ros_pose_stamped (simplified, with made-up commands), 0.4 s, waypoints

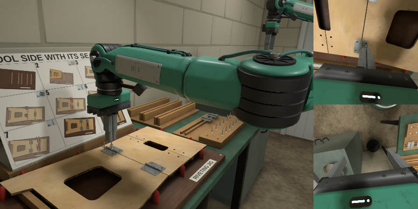R 458 -343 320, 0 0 -100, 0 100 0, 110. L 650 578 81, 0 0 -100, 0 100 0, 1. Base. Camera 218 972 338, 56 -78 -27, -81 -59 4
right_pose: {position: {x: 0.4583, y: -0.3433, z: 0.3199}, orientation: {x: 0.000, y: -1.000, z: 0.000, w: 0.001}}
right_gripper: {position: 0.1100}
left_pose: {position: {x: 0.6502, y: 0.5779, z: 0.0813}, orientation: {x: 0.002, y: 1.000, z: 0.001, w: 0.001}}
left_gripper: {position: 0.0011}
base: {forward: 0.0000, left: 0.0000, turn_left: 0.000}

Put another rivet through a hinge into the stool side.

right_pose: {position: {x: 0.4583, y: -0.3432, z: 0.3199}, orientation: {x: 0.000, y: -1.000, z: 0.000, w: 0.001}}
left_pose: {position: {x: 0.6488, y: 0.5777, z: 0.0717}, orientation: {x: 0.002, y: 1.000, z: 0.000, w: 0.000}}
left_gripper: {position: 0.0050}
